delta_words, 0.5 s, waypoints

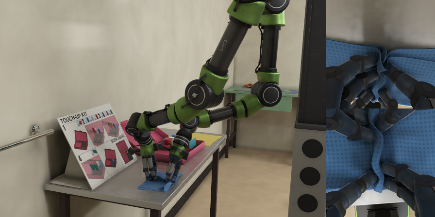R 40 549 1519, -22 97 12, 33 -5 94, 7, tips 0 -14 146, 12 10 148, -12 10 146. L -28 548 1541, 21 97 -12, 29 5 95, 2, tips 0 9 147, 12 -12 147, -12 -8 149. Base. Camera 1418, 0 17 99, 100 -2 0

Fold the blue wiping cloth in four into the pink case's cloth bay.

R right 1 down 4 tipaway 0 close 7t500528484i500476488m500482491 L right 1 down 3 near 1 tipaway 0 close 2t500472483i500521490m500525486 B500500500
